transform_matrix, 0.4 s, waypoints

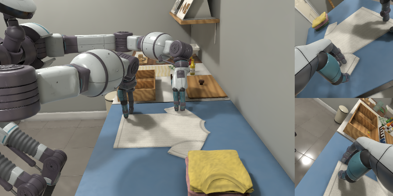R 615 25 23, 1 -14 -99, -15 98 -14, 30, tips 22 33 153, 30 82 154, 6 84 155. L 833 124 24, -2 9 -100, -15 98 9, 35, tips 21 -30 153, 30 -85 155, 5 -86 155. Base. Camera 911 -921 479, -19 91 -37, 98 19 -5
right matrix: -0.989 -0.150 0.013 0.615 -0.150 0.979 -0.138 0.025 0.008 -0.138 -0.990 0.023; gripper: 0.030; thumb: 0.022 0.033 0.153; index: 0.030 0.082 0.154; middle: 0.006 0.084 0.155
left matrix: -0.988 -0.152 -0.021 0.833 -0.153 0.984 0.092 0.124 0.007 0.094 -0.996 0.024; gripper: 0.035; thumb: 0.021 -0.030 0.153; index: 0.030 -0.085 0.155; middle: 0.005 -0.086 0.155
base: 0.000 0.000 0.000

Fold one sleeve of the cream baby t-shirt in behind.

right matrix: -0.988 -0.156 -0.004 0.615 -0.156 0.987 -0.048 0.022 0.011 -0.047 -0.999 0.018; gripper: 0.033; index: 0.030 0.086 0.156; middle: 0.006 0.085 0.155
left matrix: -0.988 -0.151 -0.005 0.833 -0.151 0.988 0.015 0.127 0.002 0.016 -1.000 0.020; gripper: 0.038; index: 0.030 -0.088 0.155; middle: 0.005 -0.087 0.155
